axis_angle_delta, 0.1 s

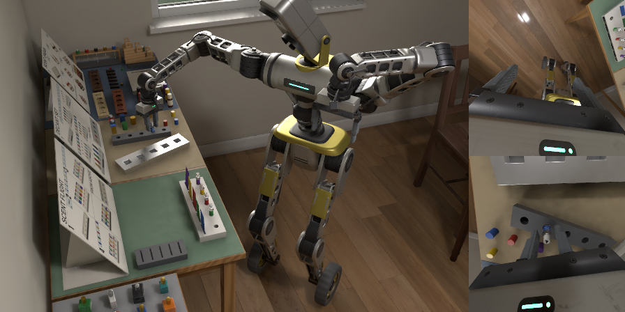R 214 -603 852, 0 0 -100, 99 -12 0, 32. L 338 222 1191, 0 0 -100, 0 -100 0, 110. Base. Camera 1532 627 2015, -68 -43 -60, -53 85 0

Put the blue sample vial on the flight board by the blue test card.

right position: 0.0 0.0 -0.1; rotation: 0.88 -0.48 0.00 0.5
left position: 0.0 0.0 0.0
base: 0.0 0.0 0.0
